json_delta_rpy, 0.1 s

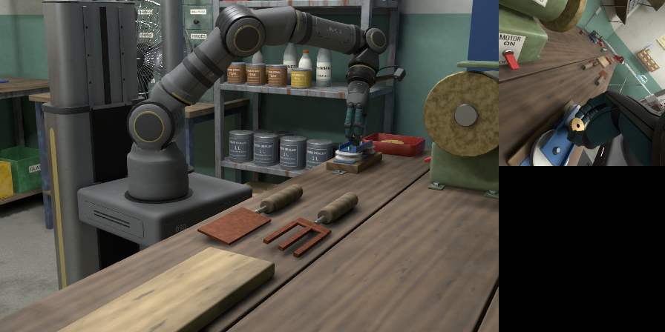R 379 294 67, 0 0 -100, 26 -97 0, 22, tips 13 22 105, 19 57 105, 3 58 105. Base. Camera 1025 -797 312, -64 73 -25, 75 66 0

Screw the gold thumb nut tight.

{"arm": {"position": {"x": -0.7, "y": 0.5, "z": 0.2}, "rotation": {"roll": 0.0, "pitch": 0.0, "yaw": 11.0}, "grip": 0.30, "thumb": {"thumb_x": 0.0, "thumb_y": -1.0, "thumb_z": 0.0}, "index": {"index_x": 0.1, "index_y": 1.0, "index_z": 0.0}, "middle": {"middle_x": -0.1, "middle_y": 1.0, "middle_z": 0.0}}}
